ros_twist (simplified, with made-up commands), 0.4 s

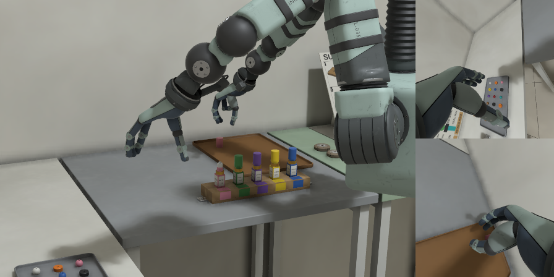R 571 -414 926, -1 0 -100, 98 -22 -1, 31, tips 13 18 104, 20 61 105, 5 61 105, -8 34 55. L 433 288 1053, 0 0 -100, -100 0 0, 81, tips 13 10 103, 18 -89 104, 3 -89 105, -11 -90 102. Base. Camera -109 1373 1444, 36 -89 -29, -92 -38 0

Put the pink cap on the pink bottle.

right_twist: {linear: {x: 0.106, y: -0.195, z: -0.059}, angular: {x: -0.01, y: 0.00, z: -0.12}}
right_gripper: {position: 0.031}
right_thumb: {thumb_x: 0.000, thumb_y: 0.000, thumb_z: 0.000}
right_index: {index_x: 0.000, index_y: 0.000, index_z: 0.000}
right_middle: {middle_x: 0.000, middle_y: 0.000, middle_z: 0.000}
right_ring: {ring_x: 0.000, ring_y: 0.000, ring_z: 0.000}
left_twist: {linear: {x: 0.000, y: -0.001, z: 0.000}, angular: {x: 0.00, y: 0.00, z: 0.00}}
left_gripper: {position: 0.081}
left_thumb: {thumb_x: 0.000, thumb_y: 0.000, thumb_z: 0.000}
left_index: {index_x: 0.000, index_y: 0.000, index_z: 0.000}
left_middle: {middle_x: 0.000, middle_y: 0.000, middle_z: 0.000}
left_ring: {ring_x: 0.000, ring_y: 0.000, ring_z: 0.000}
cmd_vel: {linear: {x: 0.000, y: 0.000}, angular: {z: 0.000}}
